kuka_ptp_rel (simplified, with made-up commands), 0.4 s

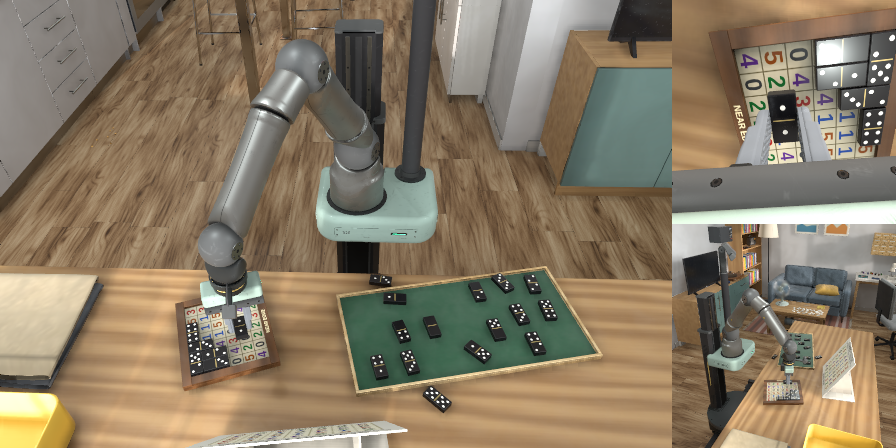R joints 25 31 0 98 0 51 -43, 522 -219 66, 0 0 -100, 33 -95 0, 24. Torso joints 410. Base. Camera 1161 41 912, -75 -7 -66, -7 100 -3

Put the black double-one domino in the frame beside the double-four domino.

PTP_REL {A1 6.99, A2 3.53, A3 -0.35, A4 -4.33, A5 0.46, A6 0.68, A7 -8.67}
GRIP(16.2)
